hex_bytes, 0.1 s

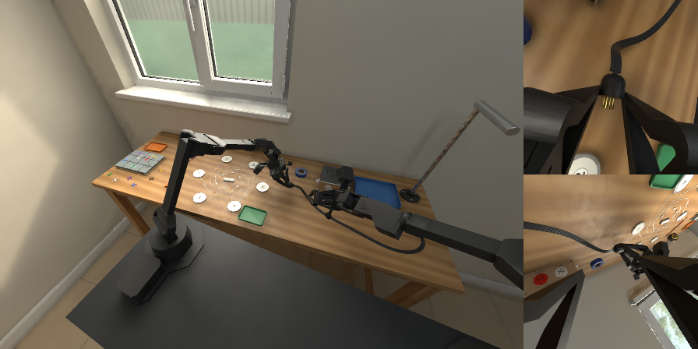R 208 545 468, -34 62 71, -93 -34 -16, 66. L 116 633 623, 46 85 -26, -22 -18 -96, 26. Camera 1512, 0 68 73, 100 0 0

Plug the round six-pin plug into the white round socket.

7D482A88D8177EA60300086D8537927407DA83BA88
